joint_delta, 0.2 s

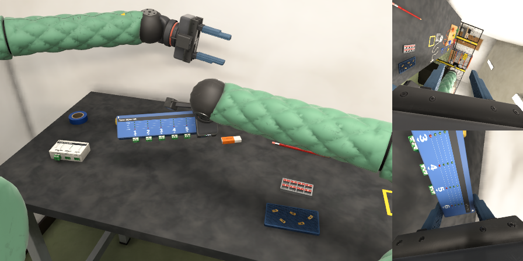R joints 108 44 -94 120 67 -65 151, 767 -58 136, 64 29 -71, 65 29 71, 60. L joints 118 30 -108 87 9 41 15, 838 -96 319, -5 -98 -19, 10 -20 98, 55. Torso joints 452. Camera 14 -279 627, 80 25 -55, 29 -96 -1

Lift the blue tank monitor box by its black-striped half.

R499501501500502502501490 L503479480464427668407500
